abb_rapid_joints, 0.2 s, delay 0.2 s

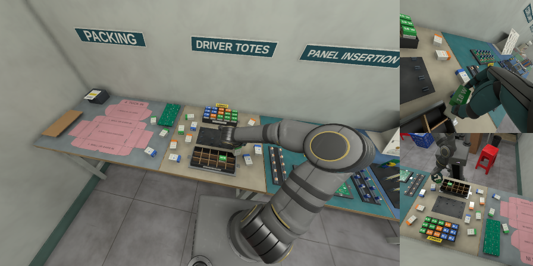R joints 44 33 67 129 96 -65 -35, 438 13 137, 14 7 -99, 42 -91 -1, 22, tips 12 15 105, 13 63 105, 5 36 60. Torso joints 541. Base. Camera 15 167 753, 62 7 -78, 12 -99 0
MoveAbsJ [44.4,33.1,66.7,128.8,95.7,-64.8,-35.4], vmax, fine, tool0;
g_MoveTo 21.9;
Set_thumb [12.4,15.0,104.8];
Set_index [12.7,62.6,105.1];
Set_middle [5.2,36.4,59.9];
Set_torso [540.8];
Set_base [0.0,0.0,0.0];

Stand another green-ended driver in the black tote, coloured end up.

MoveAbsJ [31.0,40.3,62.0,116.3,108.6,-82.7,-17.1], vmax, fine, tool0;
g_MoveTo 7.2;
Set_thumb [12.5,18.1,104.6];
Set_index [12.9,59.8,105.2];
Set_middle [5.2,36.4,60.3];
